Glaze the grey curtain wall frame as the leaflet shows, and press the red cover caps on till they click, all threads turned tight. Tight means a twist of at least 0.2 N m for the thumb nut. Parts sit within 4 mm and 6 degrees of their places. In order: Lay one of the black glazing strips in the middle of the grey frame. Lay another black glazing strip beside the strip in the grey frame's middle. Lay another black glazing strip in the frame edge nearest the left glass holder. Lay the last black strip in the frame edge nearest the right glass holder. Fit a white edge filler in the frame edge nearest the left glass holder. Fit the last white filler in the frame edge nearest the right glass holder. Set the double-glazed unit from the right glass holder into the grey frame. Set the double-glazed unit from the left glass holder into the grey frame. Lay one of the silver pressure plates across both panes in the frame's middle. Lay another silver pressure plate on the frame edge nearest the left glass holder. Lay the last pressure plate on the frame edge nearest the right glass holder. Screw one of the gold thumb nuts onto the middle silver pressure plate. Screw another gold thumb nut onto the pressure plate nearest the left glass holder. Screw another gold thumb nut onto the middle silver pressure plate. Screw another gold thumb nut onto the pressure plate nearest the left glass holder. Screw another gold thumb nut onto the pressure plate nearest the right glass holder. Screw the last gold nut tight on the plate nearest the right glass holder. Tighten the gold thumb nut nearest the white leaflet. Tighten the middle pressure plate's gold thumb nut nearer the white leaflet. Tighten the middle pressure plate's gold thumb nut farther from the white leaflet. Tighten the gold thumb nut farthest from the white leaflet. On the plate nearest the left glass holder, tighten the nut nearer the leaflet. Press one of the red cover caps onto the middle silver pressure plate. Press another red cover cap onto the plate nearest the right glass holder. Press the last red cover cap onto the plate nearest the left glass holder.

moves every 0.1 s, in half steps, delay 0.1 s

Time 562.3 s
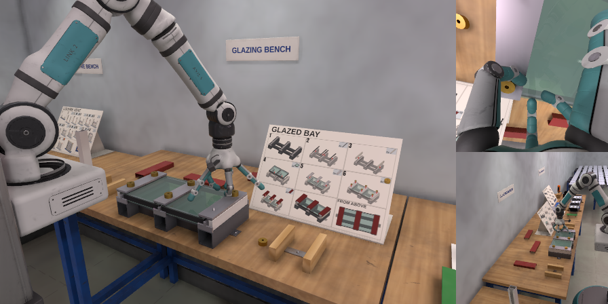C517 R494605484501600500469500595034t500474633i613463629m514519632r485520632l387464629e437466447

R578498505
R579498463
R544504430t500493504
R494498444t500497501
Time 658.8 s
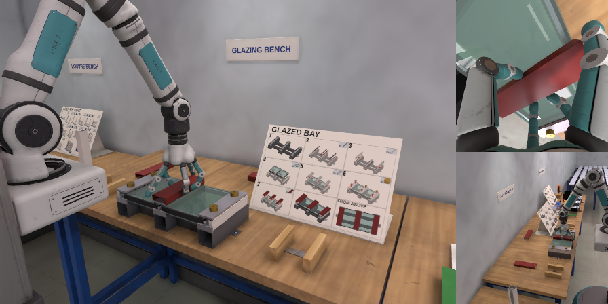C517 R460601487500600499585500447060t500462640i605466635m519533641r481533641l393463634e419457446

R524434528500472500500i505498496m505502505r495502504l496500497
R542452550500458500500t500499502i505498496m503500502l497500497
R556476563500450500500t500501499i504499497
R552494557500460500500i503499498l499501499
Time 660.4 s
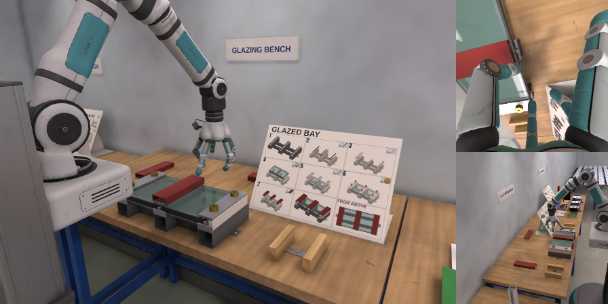C517 R491590506500600499599500484072t500456647i613464629m525536647r474536646l394466636e436459452

B522478499
B510490499
hold
hold
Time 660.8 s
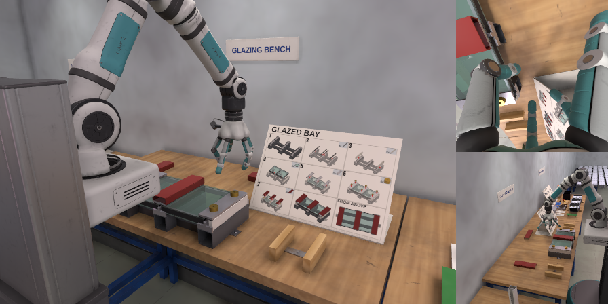C517 R503590508499600499599500484072t500456647i613464629m525536647r474536646l394466636e449458454

hold
hold
hold
hold
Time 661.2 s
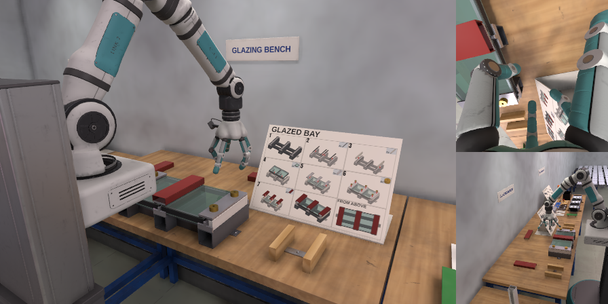C517 R501590508500600499599500484072t500456647i613464629m525536647r474536646l394466636e449459455

hold
hold
hold
R493498519500498500500
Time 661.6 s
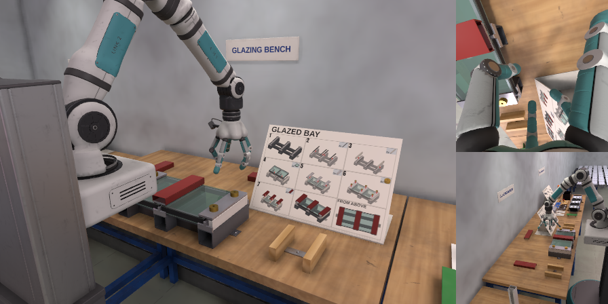C517 R501590508500600499599500484072t500456647i613464629m525536647r474536646l394466636e449459454

R487498545500494500500
R480500573500486500500
R475500590500478500500
R476498604502470501500
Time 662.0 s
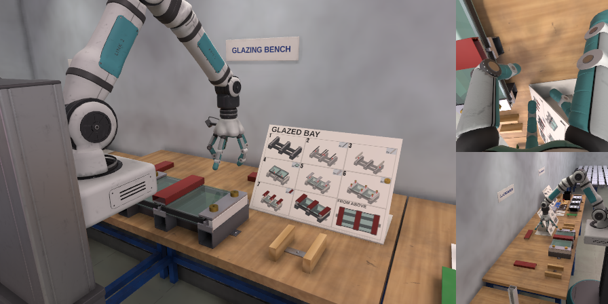C517 R498590520500600499600500491072t500456647i613464629m525536647r474536646l394466636e449461459

R479498610502464501500
R490498611502460501500
R503498611502458501500
R530498602502456501500
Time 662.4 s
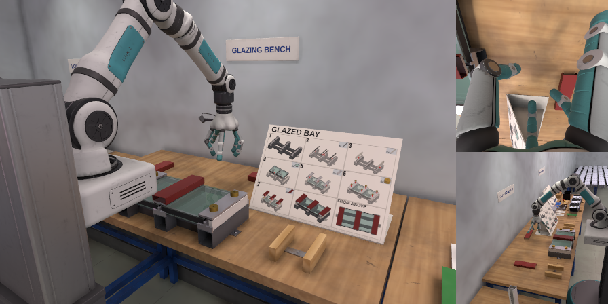C517 R495590544500600499598501519072t500456647i613464629m525536647r474536646l394466636e450468472

R558498586503454499500
R586498551503454499500
R605500518502454501500
R614506494502454501500
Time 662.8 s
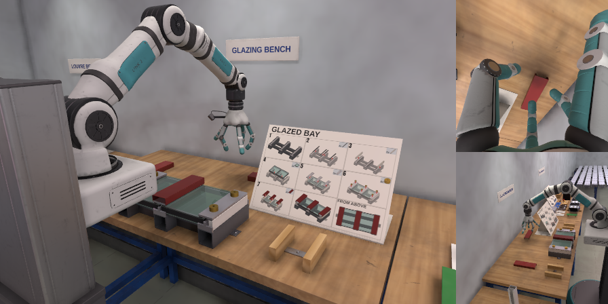C517 R509590560500600499586501550072t500456647i613464629m525536647r474536646l394466636e457482483

R613516484503454499500
R607534481501458498500
R596554482501462498500
R571576486501466498500
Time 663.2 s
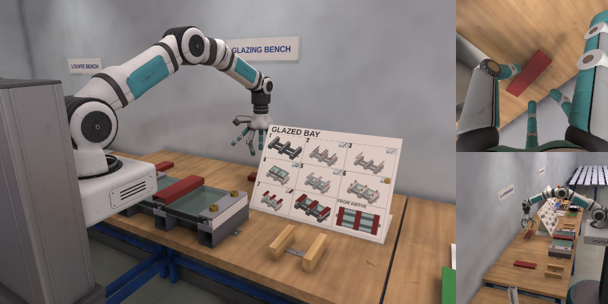C517 R532596557499600499566501575072t500456647i613464629m525536647r474536646l394466636e469495484

R546586492501472498500
R524576496501480498500
R509556495501486498500
R502528496
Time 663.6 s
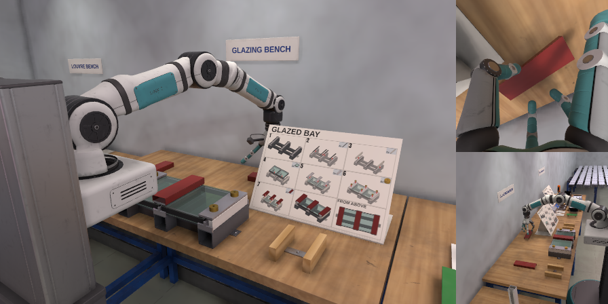C517 R542612556500600499550501586072t500456647i613464629m525536647r474536646l394466636e477512486

R499508497
hold
hold
R498518499502498501500
R497538501
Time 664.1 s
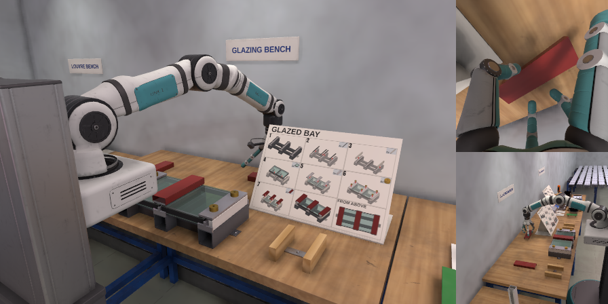C517 R542615556500600500549500587072t500456647i613464629m525536647r474536646l394466636e477514486

R498548499500498500500
R498540499500498500500
R497524496500498500500
Rl495498495
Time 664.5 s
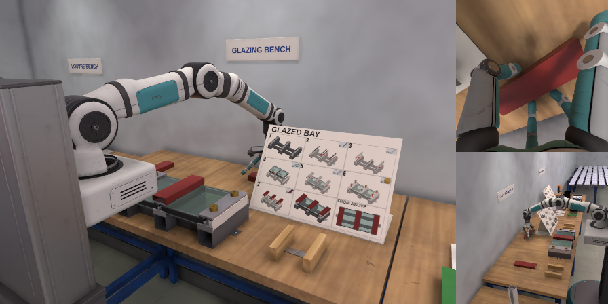C517 R541624556500600500547500588072t500456647i613464629m525536647r474536646l394466636e478520487

Rl495498495
Rl494498495
Rt500502498m499498498r501498498l493498493
R499502497t500505494m498496494r503496494l494498495
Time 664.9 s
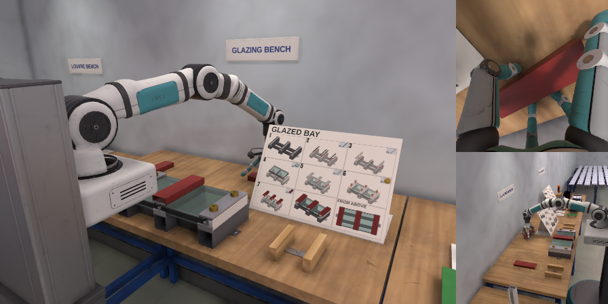C517 R541625556500600500547500588071t500456647i613464629m525536646r474536646l393465634e478520487

R499504497r503496494
Rt500505494m498496494r502496494
Rt500505494m497496494r502496494
Rt500505494m497496494r503496494
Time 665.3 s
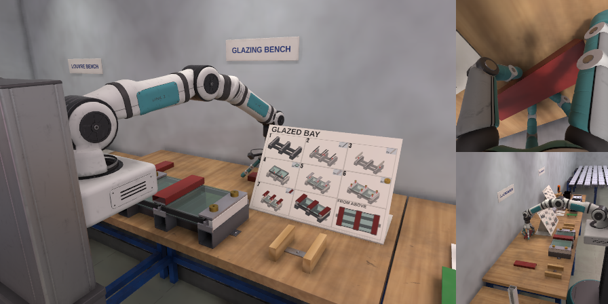C517 R541626556500600500547500588061t500461641i613464629m523531641r478531640l388463630e478521488

Rt500502500m499500500r501500500
Rt500504501i499500501m498497501r502497501l502501502
Rt500509499i496501503m496494500r504494500l505502505
R499494497t500513496i493502506m494490497r506490497l506502505
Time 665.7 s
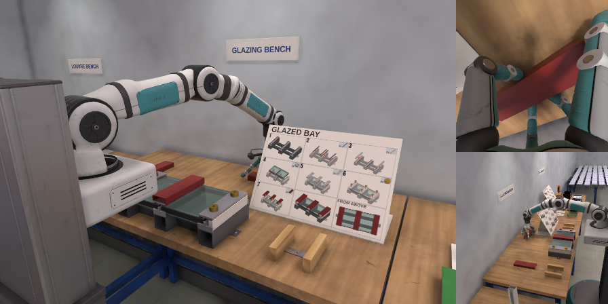C517 R541626556500600500547500588058t500463639i612464630m522530638r479530638l387463629e478521488

R499474497l506502505
R499446497500498500500t500513493i494502505m495491494r505491494l506502505
R499412497500492500500i494502505m495491495r505491495l506502505
R493392496500484500500i494502505l506502505
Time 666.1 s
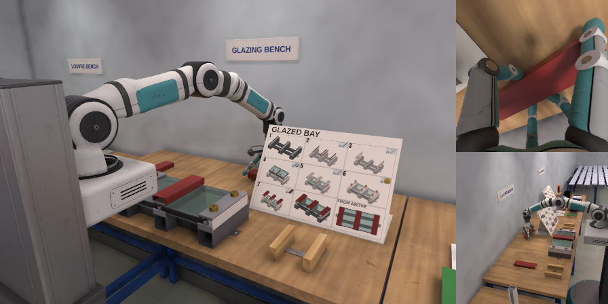C517 R541620556500600500546500589055t500464640i606465635m520529638r480529638l393465634e478517487

R471390490500476500500
R442404482500470500500
R412428475500468500500m496491496r504491496l507502505
R392454469499466502500
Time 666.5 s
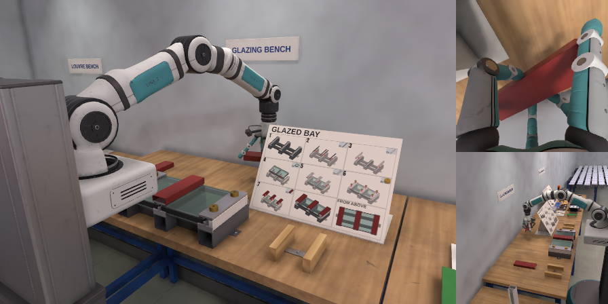C517 R535599554500600500531500595055t500464640i606466635m520529638r480529638l393465635e472498483

R384476465499462502500
R381486466499460502500
R381492461499458502500
R383496456499458502500
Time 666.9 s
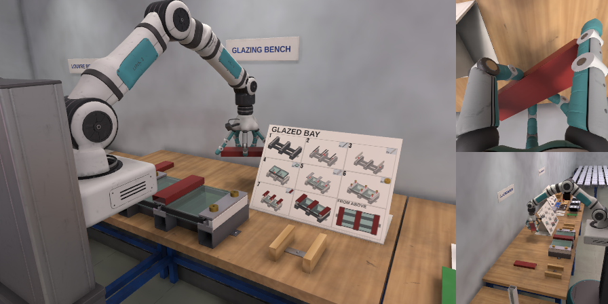C517 R511593548500600500504500600055t500464640i606466636m520529638r480529638l394466635e459478477

R391498442500456500500
R399498428500456500500
R417498410499456502500
R436498395499456502500
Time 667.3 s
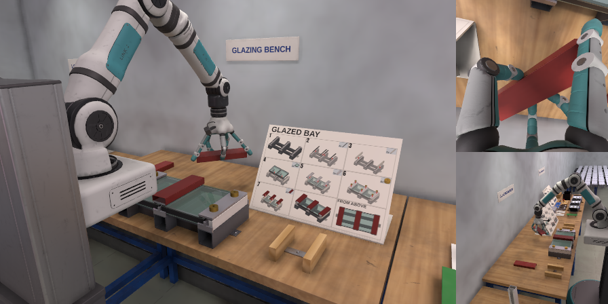C517 R488592536501600501472500596055t500464640i606466636m520529638r480529638l394466635e446465468

R462498383499458502500m497491496r503490496
R482498378497460501500
R504498375497460501500
R517498375499462502500
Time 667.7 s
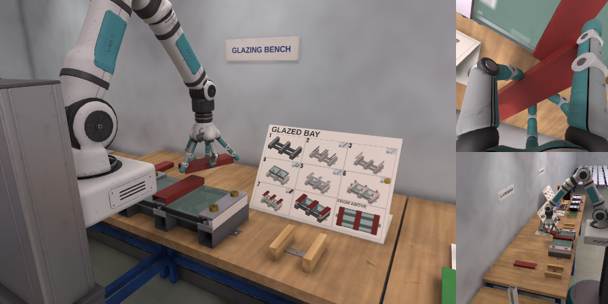C517 R478592513500600500443500582055t500464640i606466636m520529638r480529638l394466635e439455454

R525498376500466500500
R527498377498468499500
R526500379498472499500
R524504387498476499500
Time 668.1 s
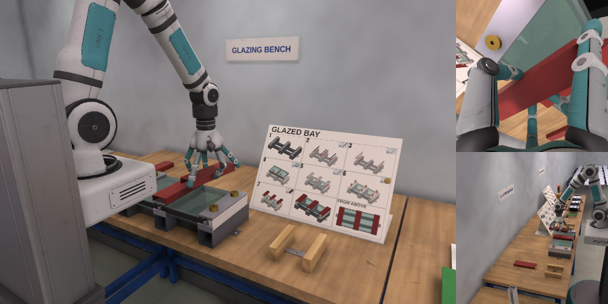C517 R482592486500600501424500565055t500464640i606466636m520529638r480529638l394466635e437451441

R523506409498484499500
R517508435498490499500
R511506465t500514492m498490496r502490496
hold
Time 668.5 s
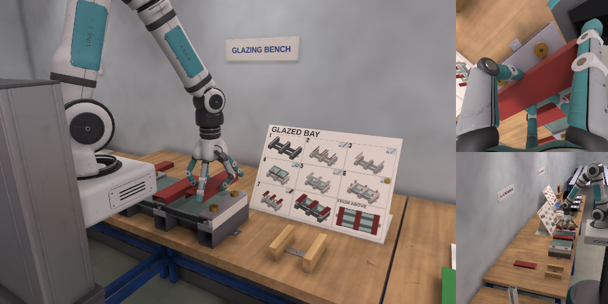C517 R486594467500600501416500554055t500464640i606466636m520529638r480529638l394466635e436450434

hold
hold
hold
hold
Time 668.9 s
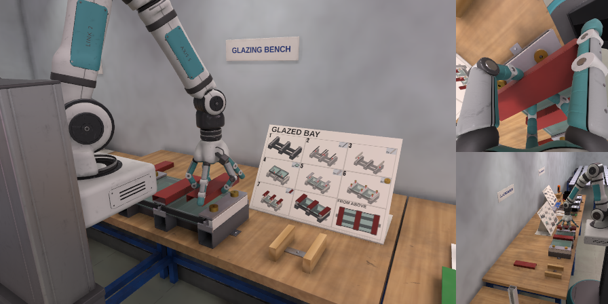C517 R487594466500600500416500554055t500464639i606466636m521529638r480529638l394466635e436450434

hold
hold
R520508496t500519488m495486494r504486494
R536518495t500520487r504485493
R537528494t500521487m495485493
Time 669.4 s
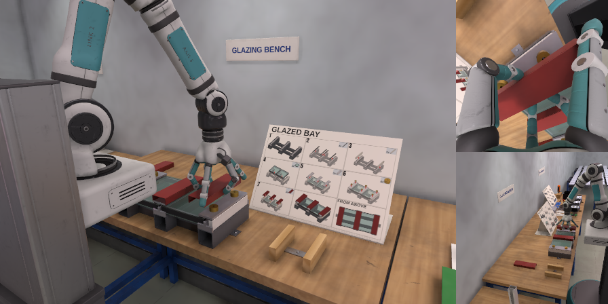C517 R489596465500600500416500554054t500464639i606466636m520529638r480529638l394466635e437450435

R527534495r504484493
R513530497
R503520499
R498512499
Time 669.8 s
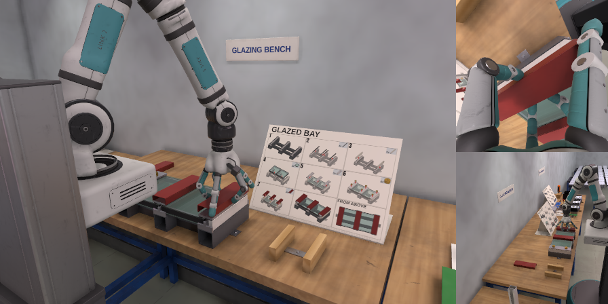C517 R494602465500600500416500554054t500464639i606466635m520529638r480529638l394465635e447453439

R499512497
R499512497
R499516497
R499522497
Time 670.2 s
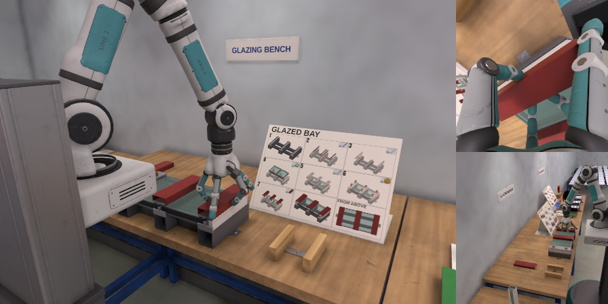C517 R494604465501600500416501554054t500465639i607466635m520529638r480529637l393465634e449454440

R500528500t500518490m491486492r509486492l506502505
hold
hold
R500514500
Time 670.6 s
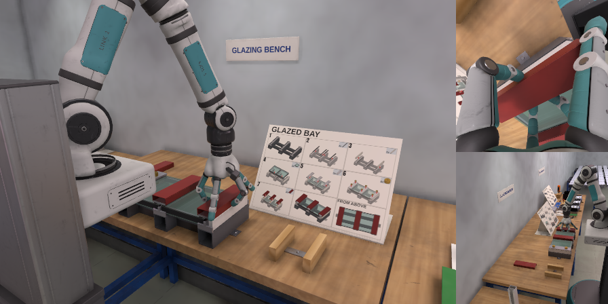C517 R494605464501600499416501554053t500465637i609466633m519529637r482530636l391465633e450454440

R500504500
R499500502
R499496502
R500496500
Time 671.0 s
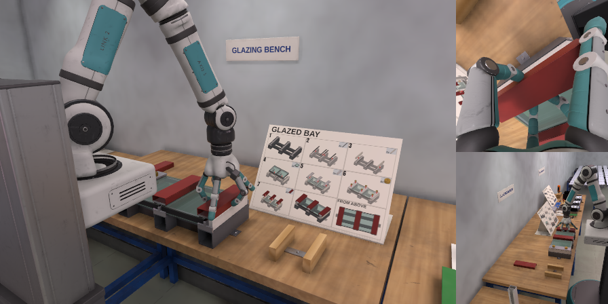C517 R494605464501600499416501554053t500465637i608466634m519529637r482530637l392465633e449454440

R500496500
Ri492502506l508503506
hold
R499498502t500513494i496501503m495489495r505489495l504502503
Rt500505498i498500501m498496498r502496498l501501501
R499500502t500499500i501500500m500500501r500500501
Rt500499501m500501501r500501501l501500501
